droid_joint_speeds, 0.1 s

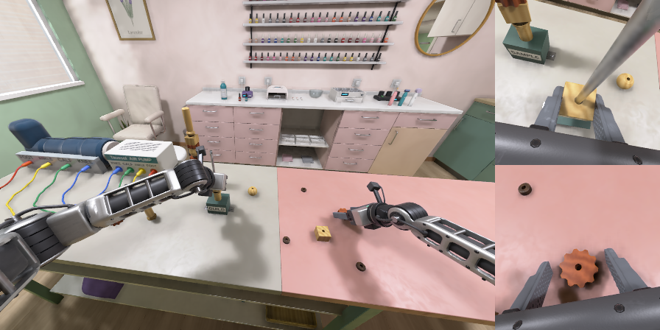R joints 41 55 -59 81 -113 33 -2, 570 -313 17, 62 26 -74, 40 -92 1, 71. L joints 51 41 -61 108 -153 75 58, 549 170 129, 67 -1 -74, -2 -100 0, 37. Torso joints 436. Base. Head 6 36. Camera 127 10 526, 81 9 -58, 11 -99 0

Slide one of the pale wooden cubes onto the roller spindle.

[0.00, -0.01, -0.01, -0.04, 0.05, -0.01, -0.07, 0.72, 0.03, -0.03, 0.01, -0.06, 0.10, 0.02, -0.05, 0.51, 0.000, 0.000, 0.000, 0.00, 0.00, 0.00]
